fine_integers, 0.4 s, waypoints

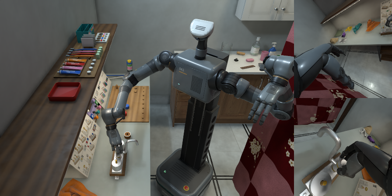R 613 -140 123, 0 -1 -100, 43 90 -1, 35, tips 16 21 123, 26 72 125, 6 73 124, -13 41 61. L 266 441 545, 0 0 -100, -100 0 0, 96, tips 17 13 122, 29 -106 123, 6 -107 125, -18 -107 121. Base. Camera 1124 593 1158, -58 -56 -60, -69 72 0
61260,-13995,12269,6965,30628,-183,3505,1619,2115,12341,2582,7213,12457,560,7326,12429,-1333,4130,6055,26576,44098,54472,22210,-22193,40,9600,1692,1269,12195,2906,-10599,12348,560,-10691,12459,-1799,-10701,12099,0,0,0

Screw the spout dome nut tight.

61350,-14096,12446,-3767,31227,85,983,1671,3184,12347,2457,5849,12466,560,5842,12464,-1343,3988,6720,26585,44126,54468,22205,-22191,33,9600,1692,1269,12195,2906,-10598,12349,560,-10689,12459,-1799,-10703,12099,-2,-1,-1
